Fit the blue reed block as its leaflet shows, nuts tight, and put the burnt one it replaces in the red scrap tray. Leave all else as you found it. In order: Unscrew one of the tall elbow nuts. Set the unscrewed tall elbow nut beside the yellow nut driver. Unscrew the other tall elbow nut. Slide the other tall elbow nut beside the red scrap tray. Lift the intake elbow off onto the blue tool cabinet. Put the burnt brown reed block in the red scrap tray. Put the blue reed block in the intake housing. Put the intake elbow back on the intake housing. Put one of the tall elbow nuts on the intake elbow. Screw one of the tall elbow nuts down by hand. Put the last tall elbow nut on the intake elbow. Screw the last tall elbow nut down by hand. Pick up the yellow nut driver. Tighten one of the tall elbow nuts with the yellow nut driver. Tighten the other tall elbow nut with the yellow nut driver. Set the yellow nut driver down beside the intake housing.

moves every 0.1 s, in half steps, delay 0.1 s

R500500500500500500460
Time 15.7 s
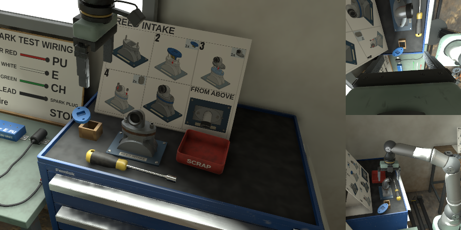C534 R464578399494599508477507403110e409532326

R508506500498508500460
R520516497496520500460
R530522497494530498460
R534526497494534498462
R536528497494536498500
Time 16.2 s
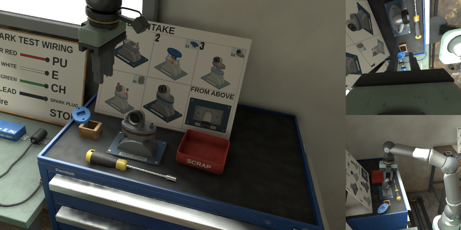C534 R470583398496600505458503409017e411533329

R536528497494536498500
R536526497496536498500
R536526497496536498500
R532524497496532496500
R526522499496528496500
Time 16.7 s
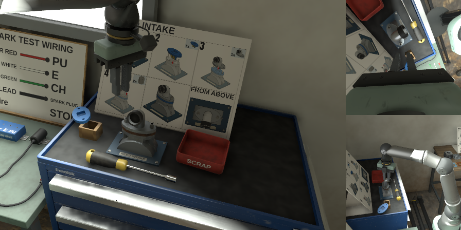C534 R479589397499600502432500427017e414535334

R518514497496518498500
hold
hold
hold
hold
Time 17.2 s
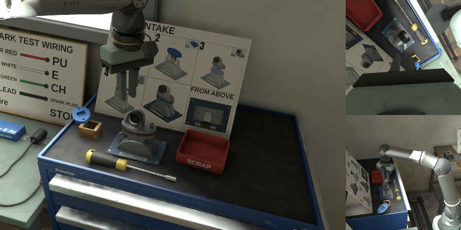C534 R482592397500600500424500434017e415536336

R496528502500502500500
R494556502
R496560502
R500552500
R502544500
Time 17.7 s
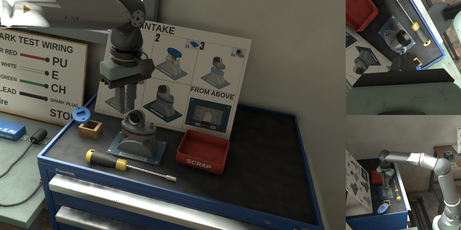C534 R481604397500600500424500435017e415536337

R502536500
R502522500
R502510500
hold
hold
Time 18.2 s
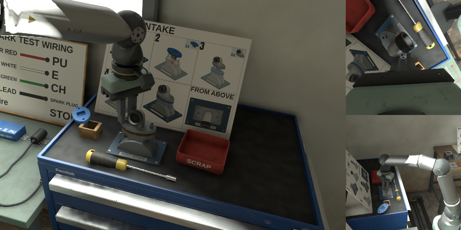C534 R482609397500600500424500435017e415536338

R500500500500500500483
hold
hold
hold
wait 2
R500500500500454500500
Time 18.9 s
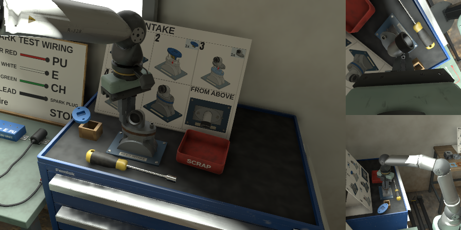C534 R482609397500600500424500435009e415536338

R500500500500408500500
R500500500500394500500
R500500500500392500500
R500500500500392500500
R500500502500390500500
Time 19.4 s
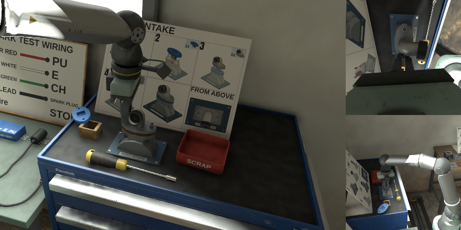C534 R482609397500600500501500400009e417536336

R500500502500390500500
R500500502500392500500
R500500502500392500500
R500500502500392500500
R500500502500392500500
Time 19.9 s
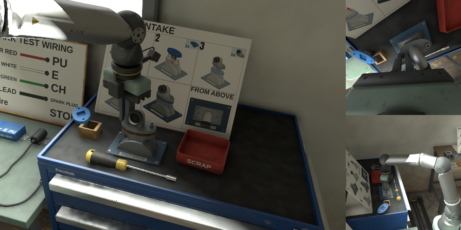C534 R482609397500600500587500450009e418536334

R500500502500390500500
R500500502500390500500
R500500502500390502500
R500500502500392500500
R500500502500392500500
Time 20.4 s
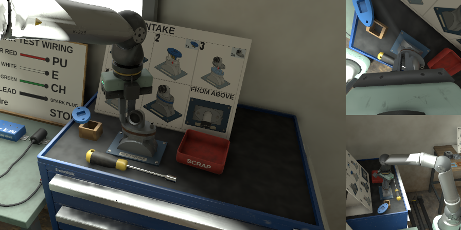C534 R482609397500600500586500551009e420536333

R500500502500390500500
R500500502500392500500
R498500502500392500500
R498500502500398500510
R498500502500438500508
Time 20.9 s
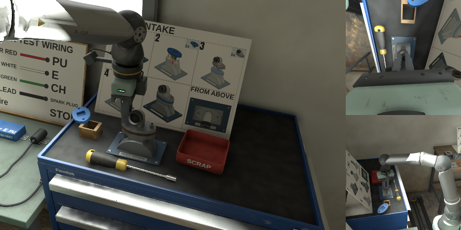C534 R482609397500600500500500600009e422536332

R500500500500480500500
hold
R500500500500508500500
R500494500500546500500
R498488500500588500500
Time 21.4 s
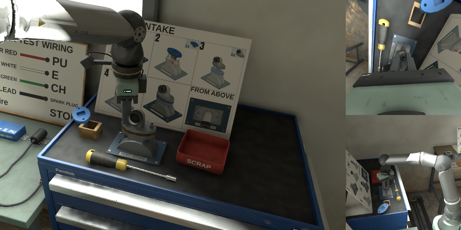C534 R482609397500600500497500600017e422536331

R496488500500606500500
R496490500500608500500
R496494500500610500500
R498498500500610500500
R500502500500608500500
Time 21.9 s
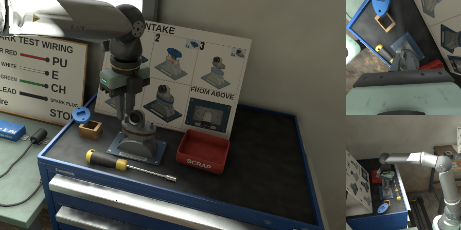C534 R481606398500600500579500562017e420535332

R500502500500608500500
R500500500500608500500
R500500500500608500500
R500500500500610500500
R500500500500610500500
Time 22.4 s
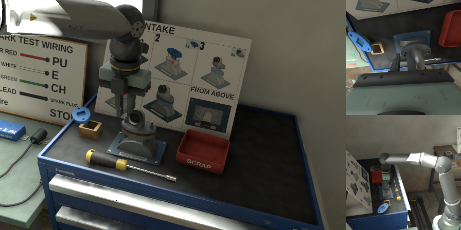C534 R481607398500600500588500453017e418535333

R500500500500608500500
R500500500500608500500
R502504500500608500500
R506508500500608500500
R506512500500610500500
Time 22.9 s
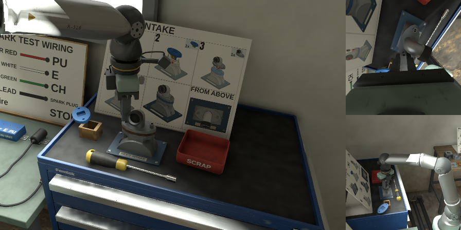C534 R481607397500600500515500401017e417536335

R502514500500610500500
R500508500500608500500
R500502500500600500483
R500500500500562500500
hold
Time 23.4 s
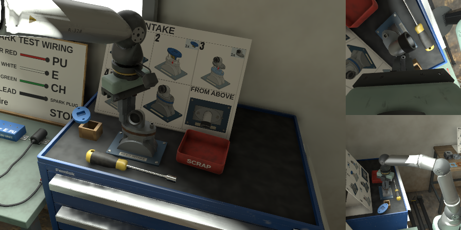C534 R482609397500600499426500432010e416536337

hold
R500500500500492500500
R500500500500454500500
R500500500502412500500
R500500500502394500500
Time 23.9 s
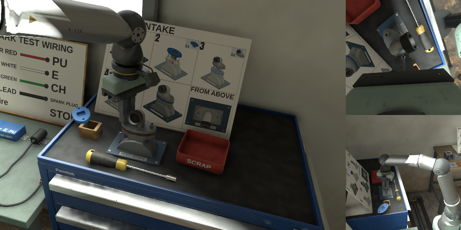C534 R482609397500600500442500418010e416536337

R500500500500392500500
R500500500500392500500
R502500502500392500500
R502500502500392500500
R500500502500392500500
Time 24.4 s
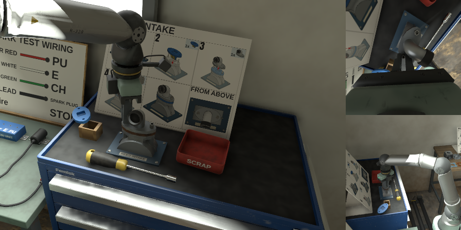C534 R482609397500600500541500409010e418536335

R500500500500390500500
R500500500500390500500
R500500500500392500500
R500500502500392500500
R500500502500392500500
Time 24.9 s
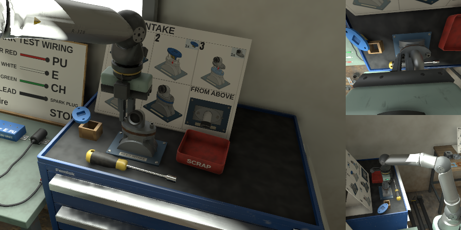C534 R482609397500600500600500490009e419536334

R500500500500392500500
R500500500500390500500
R500500500500390500500
R500500502500392500500
R500500502500392500500
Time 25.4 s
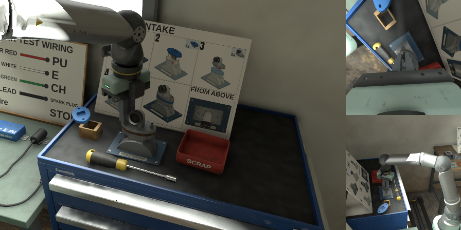C534 R482609397500600500558500581009e421536332

R500500502500392500500
R500500502500398500500
R500500502500438500500
R500500502500480500500
hold
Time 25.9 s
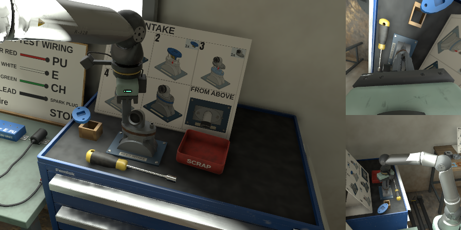C534 R482609397500600500482500598009e422536331

hold
R500500502500500500510
R500500502500500500508
hold
hold
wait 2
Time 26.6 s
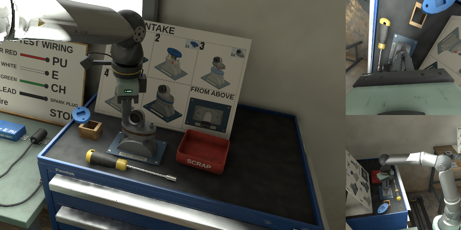C534 R482609397501600499481501598009e422536331

R500500500500510502500
R500494498502548500500
R498488500500588500500
R496486500500606500500
R496492502500608500500
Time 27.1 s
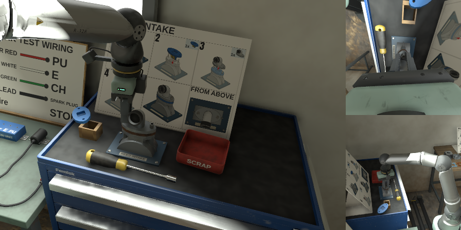C534 R481607398500600500527500596017e421536331

R496496500500608500500
R498498500500608500500
R500500500500610500500
R500500500500610500500
R500500500500608500500
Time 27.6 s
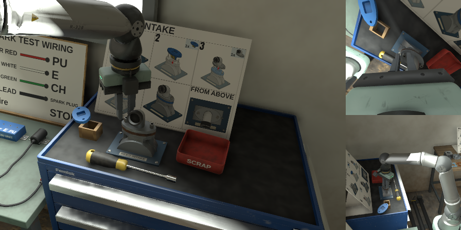C534 R481606398500600500594500535017e419535332

R500500500500608500500
R500500500500608500500
R500502500500608502500
R500500500500608500500
R500500500500610500500
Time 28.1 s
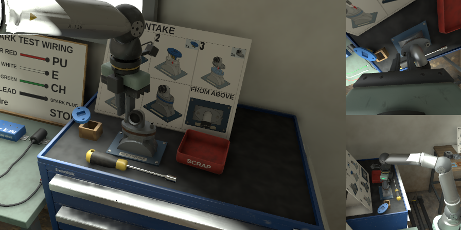C534 R481607398500600500577500436017e418536334

R502504500500610500500
R506508500500608500500
R504512500500608500500
R502514498500608500500
R500508500500608500500
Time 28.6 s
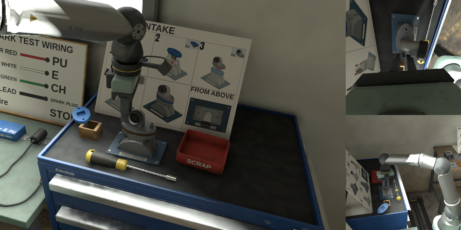C534 R482609397500600500473500404017e417536336

R500502500500602500483
R500500500500562500500
R500500500500520500500
hold
R500500500500492500500
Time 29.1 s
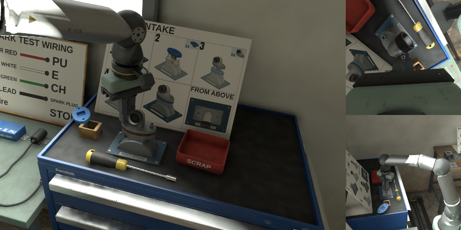C534 R482609397500600500424500435009e416536337

R500500500500454500500
R500500500500412500500
R500500500500394500500
R500500500500392500500
R502500500500392500500
